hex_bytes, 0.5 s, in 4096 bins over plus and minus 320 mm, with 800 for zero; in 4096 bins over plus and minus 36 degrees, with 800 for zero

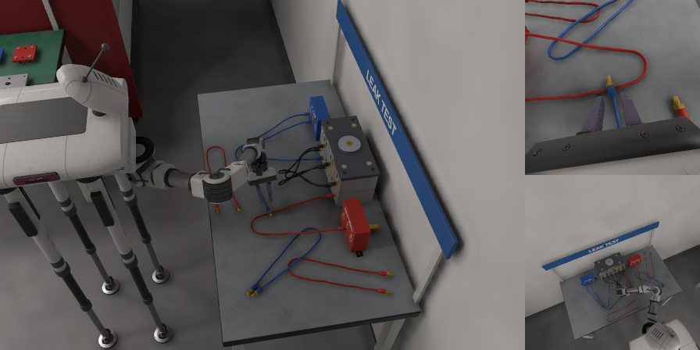R -12 1572 1196, 18 76 -62, -96 0 -29, 29. Base. Camera 1621, -1 76 64, 100 2 0

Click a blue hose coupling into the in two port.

7EB7FA90B8237FE7D5BC6800800800
